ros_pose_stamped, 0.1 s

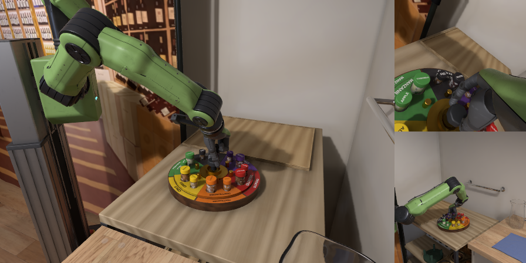R 508 -370 76, 0 0 -100, 55 83 0, 4, tips -1 34 124, 32 61 125, 6 45 70, -10 42 62. Base. Camera 340 -1008 444, 17 91 -38, 98 -19 -2
pose: {position: {x: 0.5080, y: -0.3697, z: 0.0759}, orientation: {x: 0.290, y: 0.957, z: 0.001, w: 0.002}}
gripper: {position: 0.0042}
thumb: {thumb_x: -0.0014, thumb_y: 0.0335, thumb_z: 0.1244}
index: {index_x: 0.0322, index_y: 0.0608, index_z: 0.1254}
middle: {middle_x: 0.0063, middle_y: 0.0446, middle_z: 0.0697}
ring: {ring_x: -0.0100, ring_y: 0.0419, ring_z: 0.0620}
base: {forward: 0.0000, left: 0.0000, turn_left: 0.000}

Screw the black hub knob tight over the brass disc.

pose: {position: {x: 0.5081, y: -0.3700, z: 0.0757}, orientation: {x: 0.290, y: 0.957, z: 0.002, w: 0.001}}
gripper: {position: 0.0000}
thumb: {thumb_x: 0.0096, thumb_y: 0.0385, thumb_z: 0.1234}
index: {index_x: 0.0255, index_y: 0.0522, index_z: 0.1233}
middle: {middle_x: 0.0063, middle_y: 0.0446, middle_z: 0.0689}
ring: {ring_x: -0.0099, ring_y: 0.0419, ring_z: 0.0621}
